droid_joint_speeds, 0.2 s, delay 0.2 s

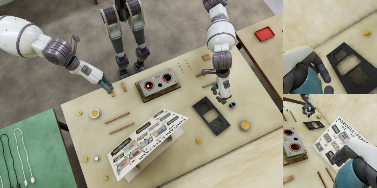R joints 41 92 -42 137 77 -47 16, 439 -316 271, -1 0 -100, 82 57 0, 119, tips 21 -14 152, 30 130 154, 6 130 155. L joints 37 39 -34 100 27 -74 39, 718 266 75, -1 0 -100, -100 -7 1, 0, tips 24 -43 133, 27 -73 136, 9 -54 92. Torso joints 567. Base. Camera 861 -262 1185, -29 12 -95, 41 91 -1

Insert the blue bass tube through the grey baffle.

[0.00, 0.00, 0.00, 0.00, 0.00, 0.00, 0.00, 0.00, 0.000, 0.000, 0.000, 0.000, 0.000, 0.000, 0.000, 0.000, 0.000, 0.16, -0.07, 0.06, -0.47, -0.03, 0.08, -0.03, 1.00, 0.000, 0.000, 0.000, 0.000, 0.000, 0.000, 0.000, 0.000, 0.000, 0.000, 0.000, 0.000, 0.00]
